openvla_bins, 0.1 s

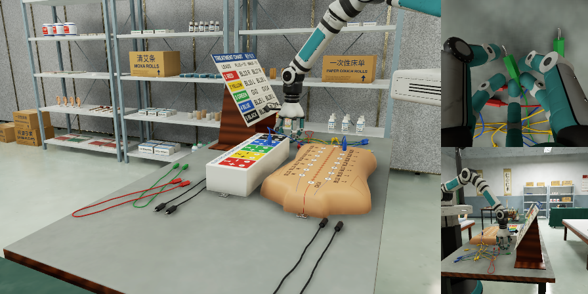R 282 -35 1455, 0 96 26, 92 -10 39, 30, tips 0 -41 147, 20 -7 146, 9 12 146, -9 11 147, -20 -7 146. Base. Camera 395, -1 -96 -27

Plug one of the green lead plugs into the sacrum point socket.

128 128 128 127 127 132 47 128 129 128 127 128 128 128 128 128 128 128 128 128 128 128 128 128 128
